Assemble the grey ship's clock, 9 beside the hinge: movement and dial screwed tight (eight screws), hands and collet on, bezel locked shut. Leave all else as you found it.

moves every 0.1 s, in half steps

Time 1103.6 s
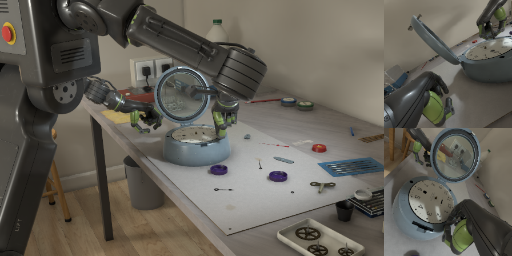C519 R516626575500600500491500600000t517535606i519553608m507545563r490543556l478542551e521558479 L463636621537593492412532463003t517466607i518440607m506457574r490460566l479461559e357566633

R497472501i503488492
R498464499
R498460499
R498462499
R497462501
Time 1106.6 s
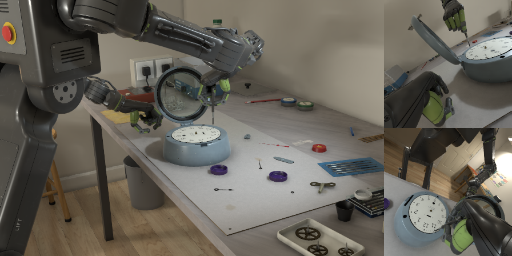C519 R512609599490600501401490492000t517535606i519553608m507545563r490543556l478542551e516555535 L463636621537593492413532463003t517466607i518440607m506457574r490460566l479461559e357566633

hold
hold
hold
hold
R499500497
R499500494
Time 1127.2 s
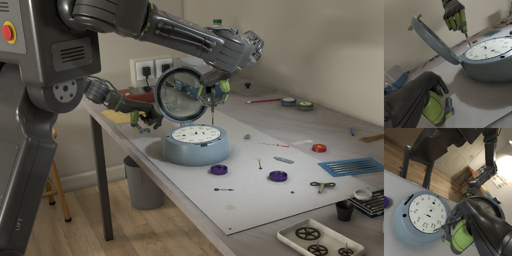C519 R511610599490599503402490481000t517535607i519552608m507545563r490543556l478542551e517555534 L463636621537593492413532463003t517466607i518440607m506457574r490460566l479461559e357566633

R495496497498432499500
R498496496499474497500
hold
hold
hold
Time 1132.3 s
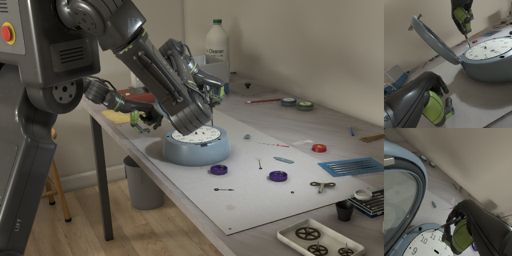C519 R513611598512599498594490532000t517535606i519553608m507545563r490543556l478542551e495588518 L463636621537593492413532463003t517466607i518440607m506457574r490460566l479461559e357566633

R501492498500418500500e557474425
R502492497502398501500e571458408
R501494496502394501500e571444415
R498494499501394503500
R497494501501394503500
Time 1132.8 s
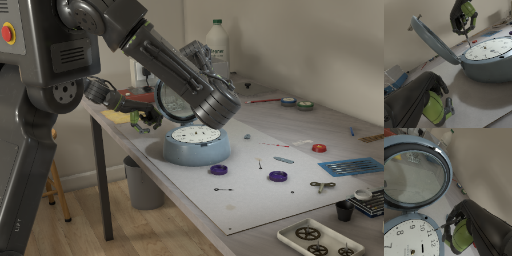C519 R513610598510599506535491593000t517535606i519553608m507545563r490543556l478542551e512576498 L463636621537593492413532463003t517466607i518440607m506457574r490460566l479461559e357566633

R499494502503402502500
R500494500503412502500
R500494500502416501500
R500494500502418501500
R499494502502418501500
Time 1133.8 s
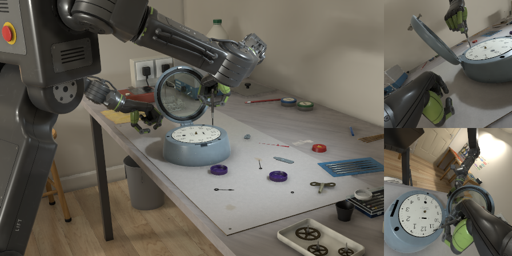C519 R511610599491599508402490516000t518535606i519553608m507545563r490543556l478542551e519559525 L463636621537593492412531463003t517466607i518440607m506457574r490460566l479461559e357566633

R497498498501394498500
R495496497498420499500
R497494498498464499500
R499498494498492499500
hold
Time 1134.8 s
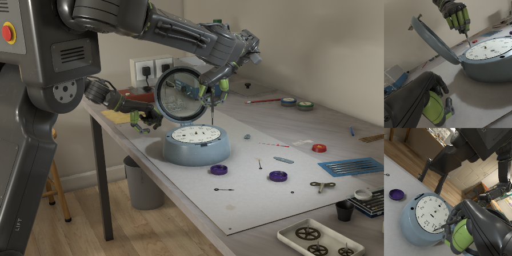C519 R511610599488599502408489462000t518535606i519553608m507545563r490543556l478542551e512553543 L463636621537593492413532463003t517466607i518440607m506457574r490460566l479461559e357566633

hold
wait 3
R499500497
R501504498501502498500
hold
hold
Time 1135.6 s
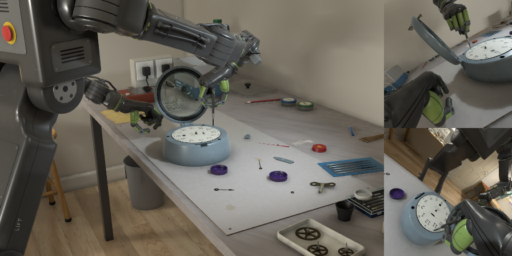C519 R511610599489599502408490463000t518535606i519553608m507545563r490543556l478542551e512553543 L463636621537593492413532463003t517466607i518440607m506457574r490460566l479461559e357566633

hold
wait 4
R498500496500502500500
R498500496500510500500
R497500498500520500500
R499500497500542500500e523510458
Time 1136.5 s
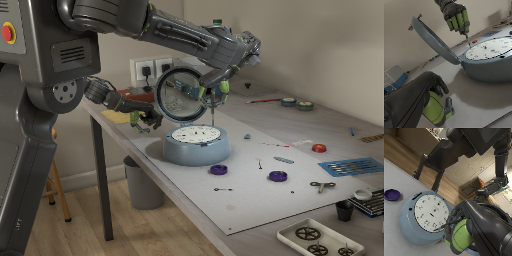C519 R511611599489599503404490474000t518535606i519553608m507545563r490543556l478542551e513555541 L463636621537593492413532463003t517466607i518440607m506457574r490460566l479461559e357566633

R501500498500564500500
R502500497500580500500
R501500496502590501500
R501500496502596501500
R501500498500596500500
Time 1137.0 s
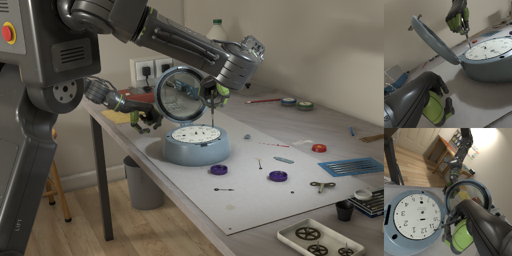C519 R512611599495599510414491550000t518535606i519553608m507545563r490543556l478542551e521561516 L463636621537593492413532463003t517466607i518440607m506457574r490460566l479461559e357566633

R501500498500594500500e512504407
R499502497502592501500e506504420
R497502498503588499500e484530437
R497502498501586498500e462560456
R498502499500588500500
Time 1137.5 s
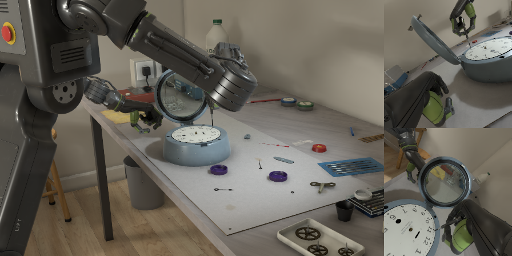C519 R512611599504599511479490597000t518535606i519553608m507545563r490543556l478542551e518568496 L463636621537593492413532463003t517466607i518440607m506457574r490460566l479461559e357566633

R499502497500588500500e458556491
R498504499499590497500
R498504499499594497500
R499504497499596497500
R499504497498596499500
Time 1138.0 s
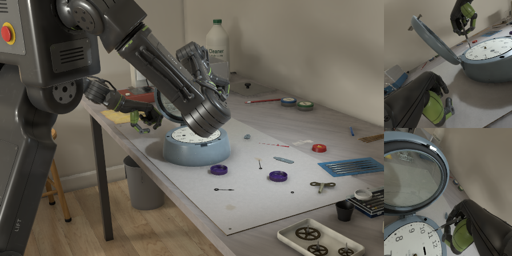C519 R513611598511599505560489579000t518535606i519553608m507545563r490543556l478542551e505583501 L463636621537593492413532463003t517466607i518440607m506457574r490460566l479461559e357566633

R497506498498596499500
R497506498498596499500
R495504497497576498500
R498504496497538498500
hold
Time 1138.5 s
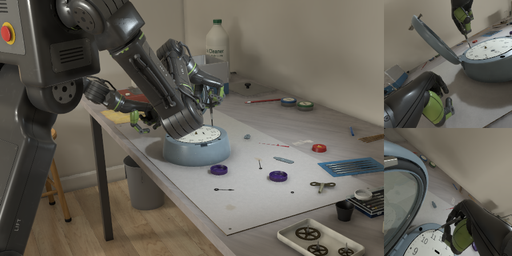C519 R513611598512599498595489530000t518535606i519553608m507545563r490543556l478542551e490591519 L463636621537593492413532463003t517466607i518440607m506457574r490460566l479461559e357566633

hold
R498504496
R498502496
R498496499
R499494497498476499500e522492481
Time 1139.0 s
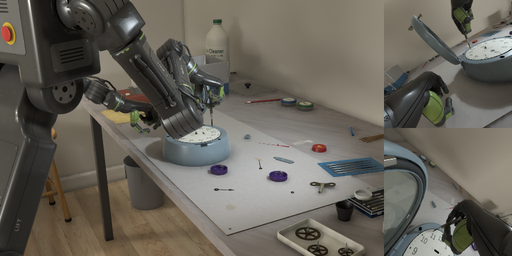C519 R512611598512599498594489532000t518535606i519553608m507545563r490543556l478542551e490591519 L463636621537593492413532463003t517466607i518440607m506457574r490460566l479461559e357566633

R501492498500432500500
R502494497500402500500
R501494496500394500500
R499496497500392500500e575438423
R500496500501394503500
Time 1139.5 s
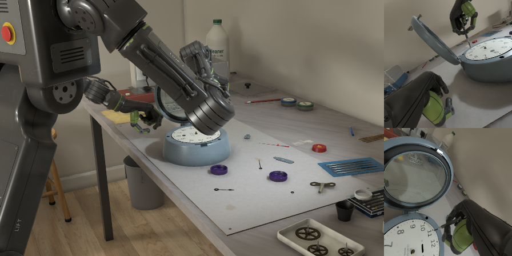C519 R513610598511599507532490594000t518535606i519553608m507545563r490543556l478542551e507582499 L463636621537593492413532463003t517466607i518440607m506457574r490460566l479461559e357566633

R500496500501400503500
R500494500503408502500
R500494500503410502500
R502494501502412501500
R501494503502412501500
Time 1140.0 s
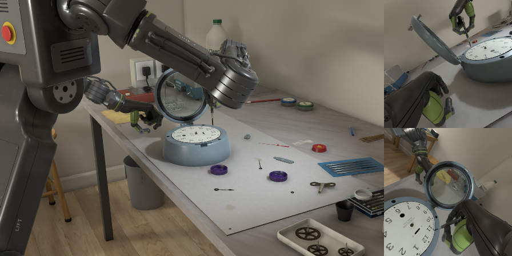C519 R513610599501599512450491586000t518535606i519553608m507545563r490543556l478542551e519567498 L463636621537593492413532463003t517466607i518440607m506457574r490460566l479461559e357566633

R496496502502406501500
R494496501502398501500
R494496501502392501500
R494496501500390500500e486460630
R494498498498392499500
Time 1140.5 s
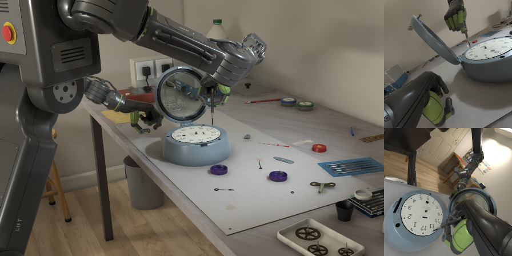C519 R511610599490599508401489508000t518535606i519553608m507545563r490543556l478542551e518561524 L463636621537593492412531463003t517466607i518440607m506457574r490460566l479461559e357566633

R497498498498394499500
R497496498500418500500
R497494498498460499500
R499498494
R499500494499498497500
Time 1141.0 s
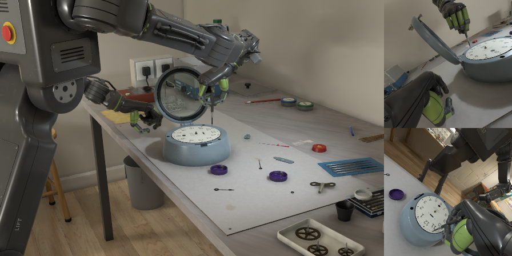C519 R511609599488599502408489461000t518535606i519553608m507545563r490543556l478542551e511554544 L463636621537593492413532463003t517466607i518440607m506457574r490460566l479461559e357566633

hold
R499498497
hold
hold
hold
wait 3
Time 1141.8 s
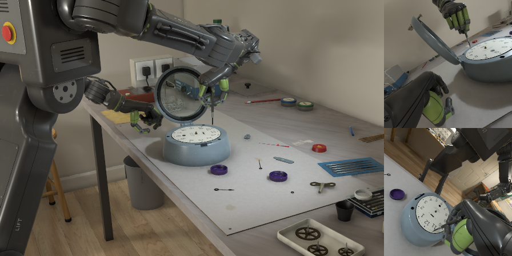C519 R511610599488599502408490461000t518535606i519553608m507545563r490543556l478542551e511554544 L463636621537593492413532463003t517466607i518440607m506457574r490460566l479461559e357566633

hold
hold
R499502497500514500500
R501504498500524500500
R501502498500518500500
hold
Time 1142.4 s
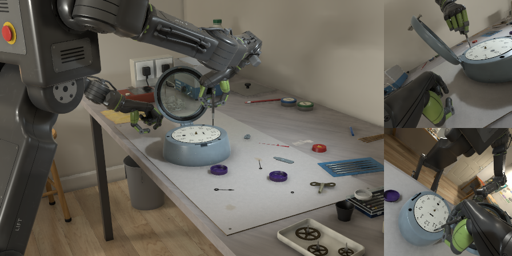C519 R511610599488599503404490472000t518535606i519553608m507545563r490543556l478542551e513556541 L463636621537593492413532463003t517466607i518440607m506457574r490460566l479461559e357566633

hold
hold
hold
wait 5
R498500496
R498502496
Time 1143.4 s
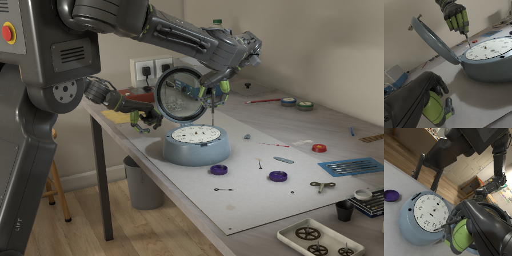C519 R511611599488599503405490472000t518535606i519553608m507545563r490543556l478542551e513556540 L463636621537593492413532463003t517466607i518440607m506457574r490460566l479461559e357566633

R499500497500508500500
R499500497500522500500
R499500497500548500500e524516446
R501500498500572500500
R502500497500588500500
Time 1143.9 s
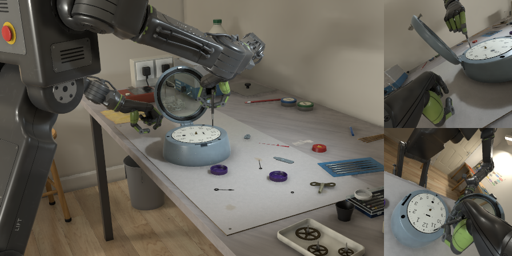C519 R511611599490599506401490505000t518536606i519553608m507545563r490543556l478542551e517559529 L463636621537593492413532463003t517466607i518440607m506457574r490460566l479461559e357566633

R501500496503598499500
R501500496503604499500
R501500496500604500500e511510394
R501502496500600500500
R497502498502592501500e486524435
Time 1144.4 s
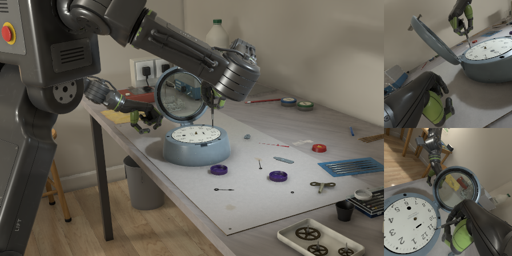C519 R513611599500599511445491583000t518535606i519553608m507545563r490543556l478542551e521564501 L463636621537593492413532463003t517466607i518440607m506457574r490460566l479461559e357566633

R497502498502588501500e466550458
R497502498500588500500
R497504498499592497500e455558496
R498504499501598498500
R499504497501604498500
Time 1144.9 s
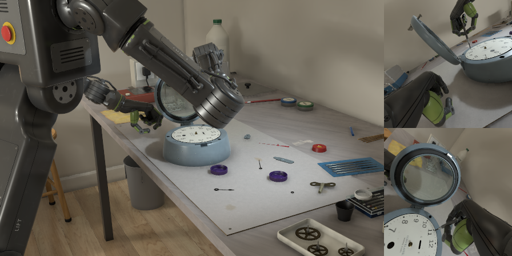C519 R512611599509599509526490596000t518535606i519553608m507545563r490543556l478542551e510578496 L463636621537593492413532463003t517466607i518440607m506457574r490460566l479461559e357566633

R499504497498604499500
R497504498498606499500
R497504498498606499500
R495504497497590498500
R495504497497550498500
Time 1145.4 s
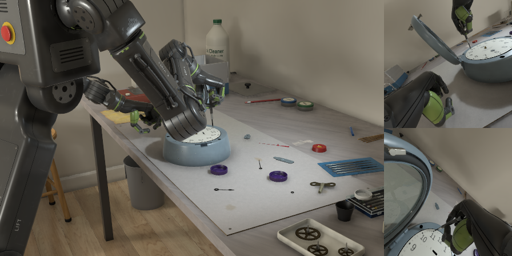C519 R513611598512599499592490537000t518535606i519553608m507545563r490543556l478542551e491591517 L463636621537593492413532463003t517466607i518440607m506457574r490460566l479461559e357566633

hold
hold
hold
hold
hold
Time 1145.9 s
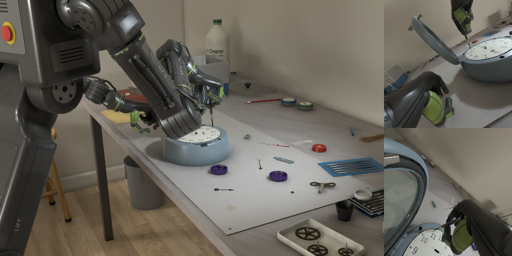C519 R512611598512599497595489531000t518535606i519553608m507545563r490543556l478542551e489591519 L463636621537593492413532463003t517466607i518440607m506457574r490460566l479461559e357566633

hold
hold
R499498497
R499494497499492502500
R501492498499456502500e537488460
R503492499500416500500e564476422
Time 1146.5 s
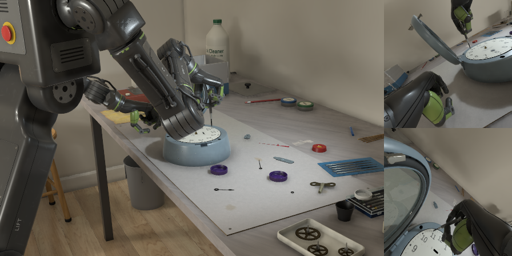C519 R512610598512599498589490544000t518536606i519553608m507545563r490543556l478542551e493590516 L463636621537593492413532463003t517466607i518440607m506457574r490460566l479461559e357566633

R502494497500396500500e574464407
R501496496502392501500
R499496497501394503500
R499494502501396503500
R499494502503402502500
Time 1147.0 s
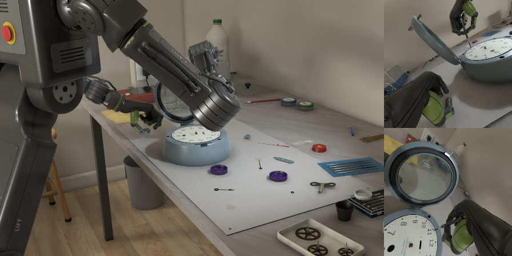C519 R512610599509599507514492599000t518536606i519553608m507545563r490543556l478542551e511577496 L463636621537593492413532463003t517466607i518440607m506457574r490460566l479461559e357566633

R500494500503410502500
R501494498502414501500
R500496500502412501500
R499496502501410503500
R496496502501402503500
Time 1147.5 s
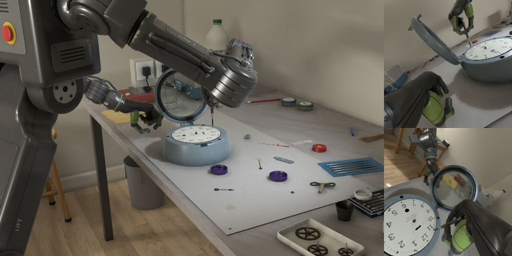C519 R512610599499599511437491577000t518536606i519553608m507545563r490543556l478542551e519567503 L463636621537593492413532463003t517466607i518440607m506457574r490460566l479461559e357566633

R494496501502394501500
R493496500502392501500
R494496498500392500500e483454626
R496498499500392500500
R497496498500400500500
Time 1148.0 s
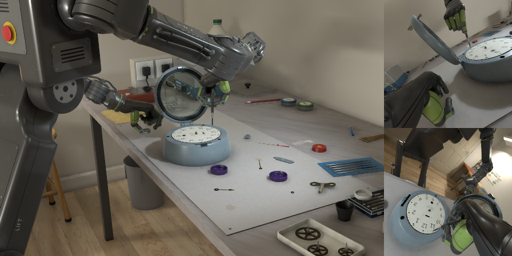C519 R511610599489599506401489489000t518536606i519553608m507545563r490543556l478542551e515558534 L463636621537593492413532463003t517466607i518440607m506457574r490460566l479461559e357566633

R495496497498436499500
hold
R502498494499496497500
R501498496
hold
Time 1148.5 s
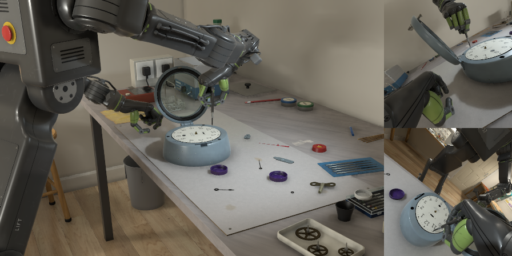C519 R511610599488599502408490461000t518536606i519553608m507545563r490543556l478542551e511554543 L463636621537593492413532463003t517466607i518440607m506457574r490460566l479461559e357566633

hold
hold
hold
hold
hold
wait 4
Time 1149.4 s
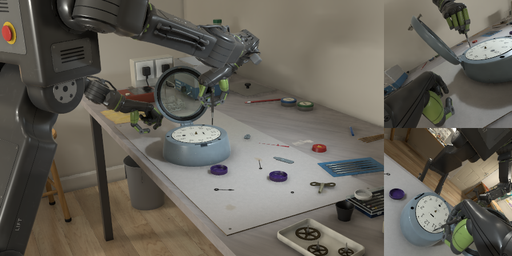C519 R511610599488599502408490461000t518536606i519553608m507545563r490543556l478542551e511554543 L463636621537593492413532463003t517466607i518440607m506457574r490460566l479461559e357566633

R499502497500506500500
R502504497500510500500
R502502497
hold
hold
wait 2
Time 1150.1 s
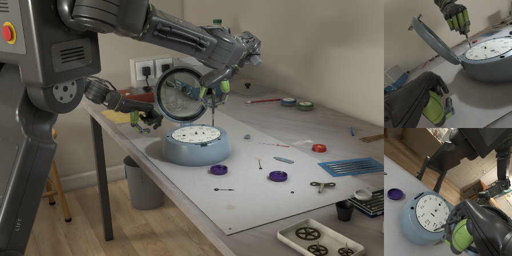C519 R511611599488599503407490465000t518536606i519553608m507545563r490543556l478542551e512555542 L463636621537593492413532463003t517466607i518440607m506457574r490460566l479461559e357566633

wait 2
R497498498
R497500498500502500500
R498500499500510500500
R499500497500522500500
R501500496500546500500
R501500496501572498500e534528417
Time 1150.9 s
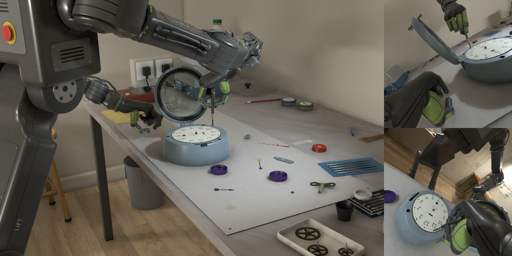C519 R511611599489599505402490483000t518536606i519553608m507545563r490543556l478542551e514558536 L463636621537593492413532463003t517466607i518440607m506457574r490460566l479461559e357566633

R501500496501592498500
R501500496500602500500
R501502496502606501500
R501502496502606501500
R499502497500602500500
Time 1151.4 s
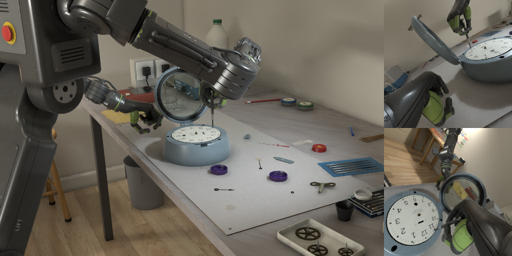C519 R512611599498599511427491568000t518535606i519553608m507545563r490543556l478542551e520565506 L463636621537593492413532463003t517466607i518440607m506457574r490460566l479461559e357566633

R497502498500596500500e488524432
R497502498501590498500e469546453
R498504499501586498500
R498504499501588498500e457552493
R497504498500596500500
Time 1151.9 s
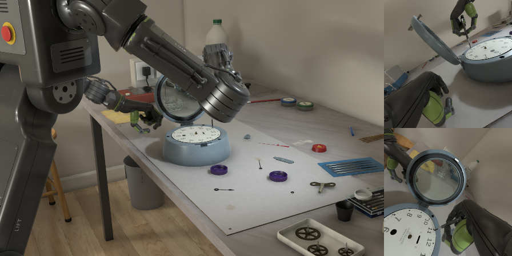C519 R512611599507599509503490599000t518535606i519553608m507545563r490543556l478542551e513575495 L463636621537593492413532463003t517466607i518440607m506457574r490460566l479461559e357566633

R498504499498604499500
R499506497499608497500
R497506498499608497500
R497506498497608498500
R497506498497594498500
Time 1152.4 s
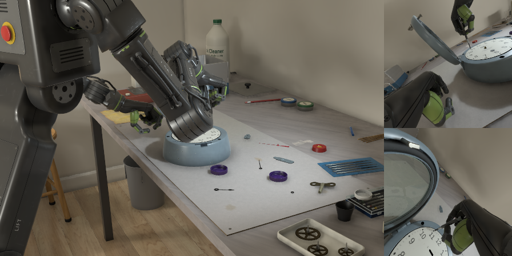C519 R513611598512599500585490552000t518535606i519553608m507545563r490543556l478542551e493590512 L463636621537593492413532463003t517466607i518440607m506457574r490460566l479461559e357566633

R495506497497554498500
hold
R499504494498504499500
hold
hold
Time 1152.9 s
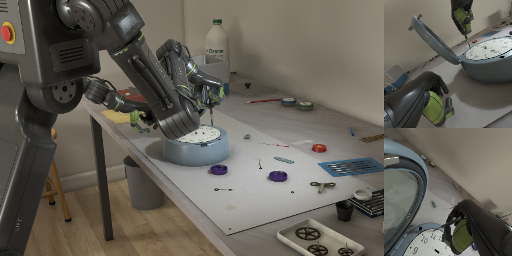C519 R512611598512599497595489530000t518535606i519553608m507545563r490543556l478542551e488592519 L463636621537593492413532463003t517466607i518440607m506457574r490460566l479461559e357566633

hold
hold
hold
hold
hold
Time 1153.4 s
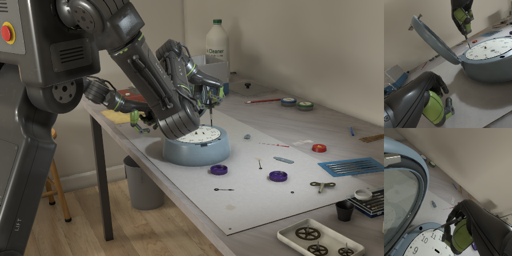C519 R512611598512599497595489530000t518535606i519553608m507545563r490543556l478542551e488592519 L463636621537593492413532463003t517466607i518440607m506457574r490460566l479461559e357566633

R499498497499500502500
R501494498499492502500
R501492498499454502500e537490460
R501492498499414502500e564478422
R502494497501396503500e573466409
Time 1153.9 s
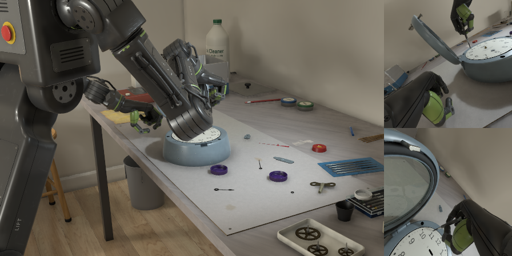C519 R513610598511599501574491567000t518536606i519553608m507545563r490543556l478542551e495589511 L463636621537593492413532463003t517466607i518440607m506457574r490460566l479461559e357566633

R502496497502394501500
R499496497502392501500
R498494499502392501500
R500494500502400501500
R502494501503406502500
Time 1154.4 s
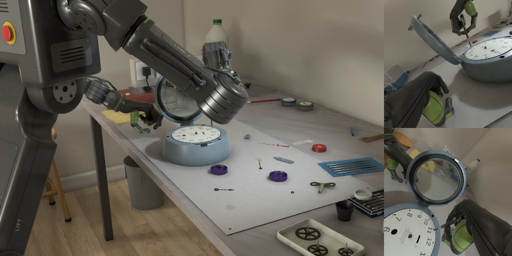C519 R512610599506599509487492599000t518536606i519553608m507545563r490543556l478542551e513574496 L463636621537593492413532463003t517466607i518440607m506457574r490460566l479461559e357566633

R500496500501408503500
R500496500501408503500
R498494503502404501500
R496494502503398502500
R494496501502394501500
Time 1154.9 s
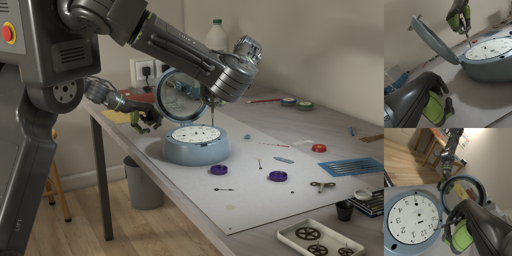C519 R512610599495599510414491550000t518536606i519553608m507545563r490543556l478542551e518566510 L463636621537593492413532463003t517466607i518440607m506457574r490460566l479461559e357566633

R493498500502392501500e491460621
R494498498500392500500
R497496498500392500500
R497496498498410499500
R497496498499450497500
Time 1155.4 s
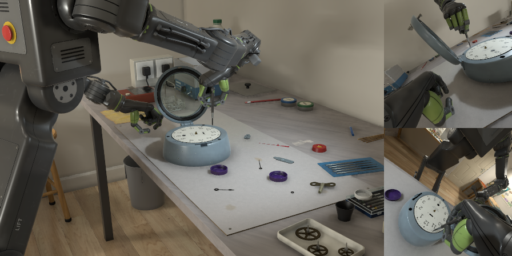C519 R511610599488599503407490464000t518536606i519553608m507545563r490543556l478542551e512556541 L463636621537593492413532463003t517466607i518440607m506457574r490460566l479461559e357566633

hold
hold
hold
R499498497500500500500
hold
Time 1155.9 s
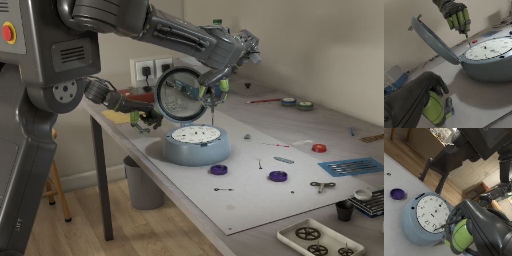C519 R511610599489599502408491461000t518536606i519553608m507545563r490543556l478542551e511555543 L463636621537593492413532463003t517466607i518440607m506457574r490460566l479461559e357566633

hold
hold
hold
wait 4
R498502499500482500500
R498504499500468500500
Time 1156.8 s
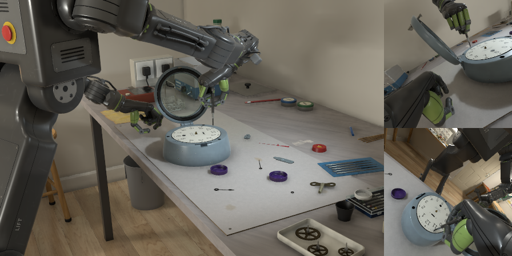C519 R511610599489599502410491457000t518536606i519553608m507545563r490543556l478542551e510554545 L463636621537593492413532463003t517466607i518440607m506457574r490460566l479461559e357566633

R498500499500476500500
hold
hold
hold
hold
